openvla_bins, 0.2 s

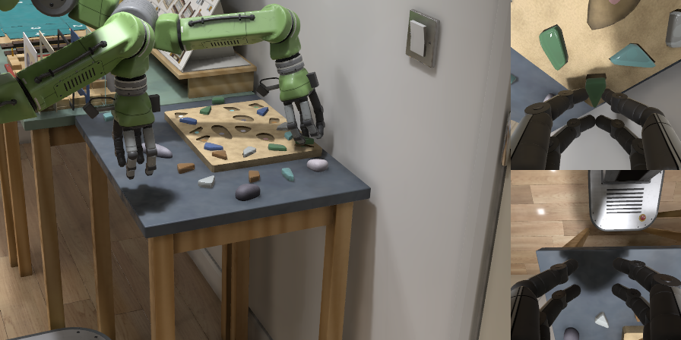R -231 -11 1637, -1 91 42, -40 -39 83, 41, tips 18 -29 146, 18 29 146, -18 28 146, -18 -28 146. L 123 -79 1877, 30 91 29, 33 -38 86, 13, tips 18 13 147, 18 -16 147, -18 -7 144, -18 7 144. Base. Camera 757, 2 -91 -42

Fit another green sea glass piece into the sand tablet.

128 128 128 128 128 128 83 128 128 128 128 128 128 128 128 128 128 128 128 128 131 130 128 128 128 0 128 128 128 128 128 128 128 128 128 128 128 128 128 128 128
